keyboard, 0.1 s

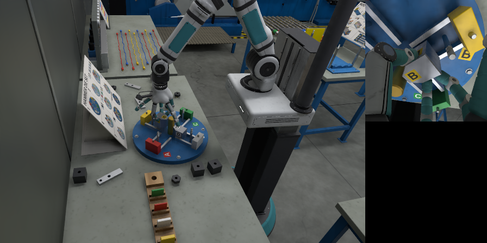R -41 736 965, 5 100 -3, 51 0 86, 38, tips 0 -33 146, 112 -37 129, 13 21 145, -13 20 146, -112 -37 129. Base. Camera 835, 5 62 78, 100 -8 0

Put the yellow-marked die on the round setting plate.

> f1 x15
